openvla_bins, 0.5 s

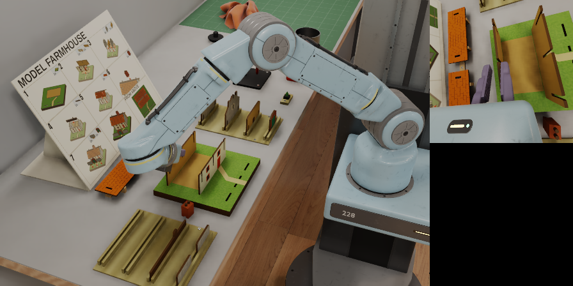R -83 21 1282, 32 3 95, 92 22 -32, 17. Base. Camera 838, 0 -81 -58

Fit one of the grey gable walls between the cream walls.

153 82 145 128 128 128 60 128 128 128
